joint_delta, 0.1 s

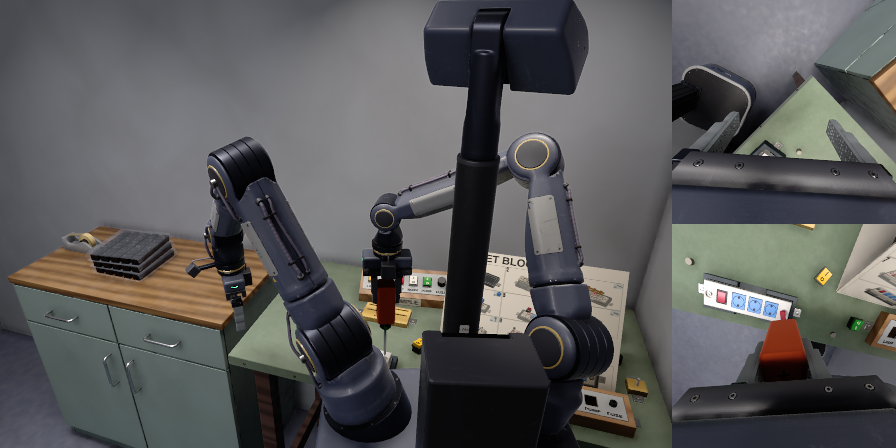R joints -28 46 30 97 -37 64 73, 339 105 229, -1 0 -100, 8 -100 0, 42. L joints 32 15 -9 107 -17 47 -97, 331 472 180, 0 0 -100, 92 40 0, 110. Torso joints 577. Base. Camera -610 127 877, 90 9 -43, 8 -100 -3

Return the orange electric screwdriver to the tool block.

R497484508488514525491490 L500501500500500499500500
